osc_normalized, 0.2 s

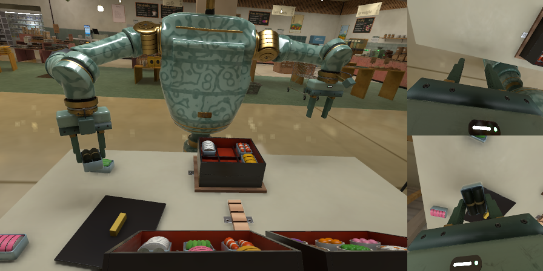R 507 -322 142, 1 0 -100, -47 88 0, 45. L 289 398 209, -1 0 -100, 0 -100 0, 48. Base. Camera 1019 -78 447, -90 8 -42, 6 100 7

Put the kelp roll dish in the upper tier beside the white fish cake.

[-0.076, 0.286, 0.013, 0.002, 0.012, -0.106, 0.22, 0.000, 0.000, 0.000, 0.000, 0.000, 0.000, 0.14, 0.000, 0.000, 0.000]
